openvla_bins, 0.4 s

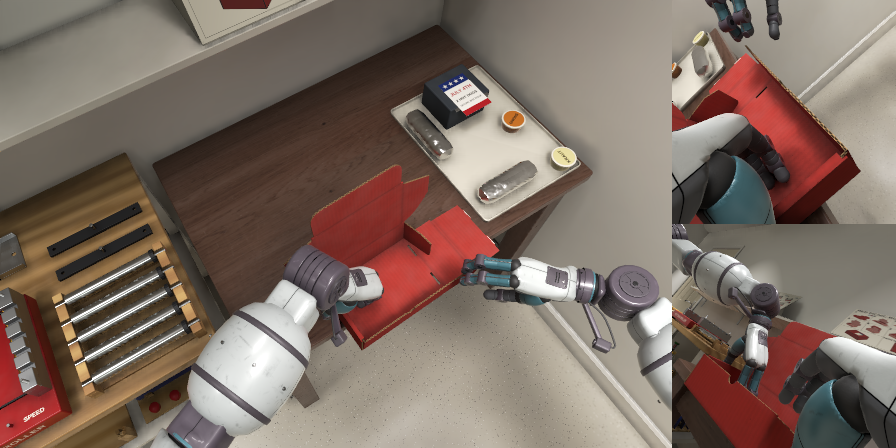R 287 122 964, -66 16 73, -70 -48 -53, 62, tips 21 17 153, 30 99 155, 6 99 155. L 20 169 1006, -26 46 85, -85 31 -43, 60, tips 21 -17 153, 30 -95 154, 5 -99 154. Base. Camera 1754, -5 -46 -89

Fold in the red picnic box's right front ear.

128 128 128 128 128 128 134 128 128 128 128 128 128 128 128 128 128 128 128 128 128 128 144 128 128 128 128 124 128 128 128 128 128 128 128
